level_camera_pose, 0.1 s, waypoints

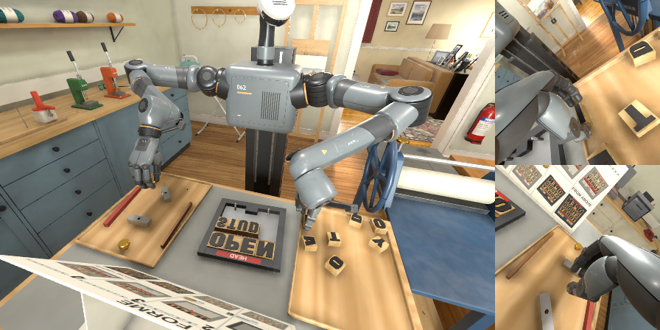R -285 426 548, 0 100 1, -21 1 -98, 18, tips 17 29 124, 25 64 124, 6 64 124, -13 40 67. L 195 505 478, 0 100 0, -19 0 -98, 47, tips 17 -15 124, 26 -78 124, 6 -79 124, -13 -40 66. Base. Camera 538, 1 55 84, 100 -2 0
R429607387500600501479501402018t500500500i500500500m500500500r500500500 L549626370500600500481500402047t500500500i500500500m500500500r500500500 B500500500

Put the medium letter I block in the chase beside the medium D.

R429607387500600502479502402019r500499500 L549626369500600500481500402037t500495500i500504500m500505500
